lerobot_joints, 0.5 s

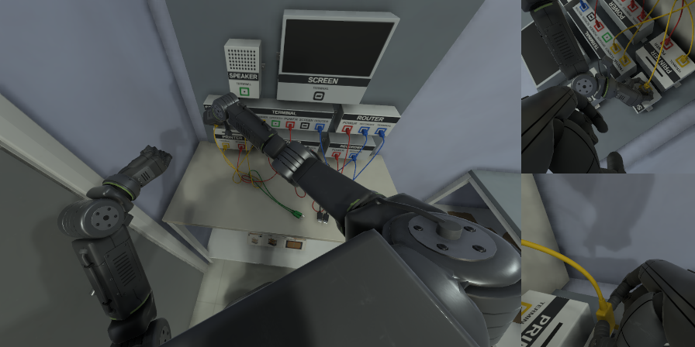R joints 60 8 -35 49 31 -51 -55, 762 -125 1061, 53 -36 -76, 49 87 -7, 6, tips 15 26 91, 15 51 92, 6 38 51, -8 37 46, -18 36 42. L joints 11 2 -6 130 33 -62 -102, 540 98 1179, 98 5 -18, -5 100 0, 14, tips 14 -21 90, 14 -58 91, 5 -37 62, -8 -34 55, -18 -33 50. Torso joints 854. Base. Head -25 52. Camera 123 -32 1516, 56 -26 -79, -42 -91 0
{"right_j1.pos": 60.0, "right_j2.pos": 7.6, "right_j3.pos": -34.6, "right_j4.pos": 49.3, "right_j5.pos": 31.3, "right_j6.pos": -51.2, "right_j7.pos": -54.5, "right_grip.pos": 8, "right_thumb_x.pos": 15.3, "right_thumb_y.pos": 25.8, "right_thumb_z.pos": 90.8, "right_index_x.pos": 14.8, "right_index_y.pos": 50.9, "right_index_z.pos": 92.2, "right_middle_x.pos": 5.7, "right_middle_y.pos": 38.4, "right_middle_z.pos": 51.5, "right_ring_x.pos": -8.5, "right_ring_y.pos": 36.6, "right_ring_z.pos": 45.7, "right_little_x.pos": -18.5, "right_little_y.pos": 35.5, "right_little_z.pos": 41.8, "left_j1.pos": 10.6, "left_j2.pos": 1.7, "left_j3.pos": -6.0, "left_j4.pos": 130.2, "left_j5.pos": 33.1, "left_j6.pos": -62.4, "left_j7.pos": -101.8, "left_grip.pos": 17, "left_thumb_x.pos": 14.1, "left_thumb_y.pos": -20.8, "left_thumb_z.pos": 90.4, "left_index_x.pos": 14.1, "left_index_y.pos": -58.1, "left_index_z.pos": 91.4, "left_middle_x.pos": 5.2, "left_middle_y.pos": -36.6, "left_middle_z.pos": 62.2, "left_ring_x.pos": -8.1, "left_ring_y.pos": -34.0, "left_ring_z.pos": 55.0, "left_little_x.pos": -17.9, "left_little_y.pos": -32.9, "left_little_z.pos": 49.9, "t1.pos": 853.5, "forward.pos": 0.0, "left.pos": 0.0, "turn_left.pos": 0.0, "pan.pos": -24.9, "tilt.pos": 52.0}

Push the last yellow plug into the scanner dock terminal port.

{"right_j1.pos": 61.8, "right_j2.pos": 6.9, "right_j3.pos": -34.2, "right_j4.pos": 44.9, "right_j5.pos": 32.8, "right_j6.pos": -49.5, "right_j7.pos": -57.0, "right_grip.pos": 0, "right_thumb_x.pos": 16.8, "right_thumb_y.pos": 40.5, "right_thumb_z.pos": 83.7, "right_index_x.pos": 17.9, "right_index_y.pos": 36.6, "right_index_z.pos": 83.2, "right_middle_x.pos": 5.7, "right_middle_y.pos": 38.4, "right_middle_z.pos": 52.5, "right_ring_x.pos": -8.4, "right_ring_y.pos": 36.6, "right_ring_z.pos": 46.7, "right_little_x.pos": -17.9, "right_little_y.pos": 35.4, "right_little_z.pos": 42.1, "left_j1.pos": 10.7, "left_j2.pos": 1.7, "left_j3.pos": -6.1, "left_j4.pos": 130.1, "left_j5.pos": 33.1, "left_j6.pos": -62.4, "left_j7.pos": -101.8, "left_grip.pos": 18, "left_thumb_x.pos": 13.7, "left_thumb_y.pos": -21.2, "left_thumb_z.pos": 90.0, "left_index_x.pos": 14.1, "left_index_y.pos": -57.9, "left_index_z.pos": 91.3, "left_middle_x.pos": 5.2, "left_middle_y.pos": -36.6, "left_middle_z.pos": 62.4, "left_ring_x.pos": -8.1, "left_ring_y.pos": -34.8, "left_ring_z.pos": 54.2, "left_little_x.pos": -17.8, "left_little_y.pos": -32.9, "left_little_z.pos": 50.0, "t1.pos": 853.5, "forward.pos": 0.0, "left.pos": 0.0, "turn_left.pos": 0.0, "pan.pos": -24.9, "tilt.pos": 52.0}
